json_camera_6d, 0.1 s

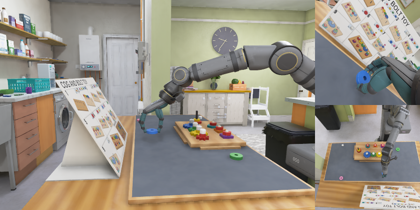R -20 88 760, -1 99 15, -100 -2 6, 34, tips 13 15 104, 18 63 106, 3 62 105. Base. Camera 265, 1 -99 -14
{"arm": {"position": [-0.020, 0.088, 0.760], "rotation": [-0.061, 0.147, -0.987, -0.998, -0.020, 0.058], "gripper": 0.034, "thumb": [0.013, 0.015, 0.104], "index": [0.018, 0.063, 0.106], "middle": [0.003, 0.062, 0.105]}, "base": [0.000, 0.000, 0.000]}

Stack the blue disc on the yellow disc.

{"arm": {"position": [0.017, 0.060, 0.802], "rotation": [-0.035, 0.147, -0.989, -0.999, -0.012, 0.033], "gripper": 0.020, "thumb": [0.014, 0.027, 0.102], "index": [0.017, 0.055, 0.105], "middle": [0.003, 0.057, 0.104]}, "base": [0.000, 0.000, 0.000]}
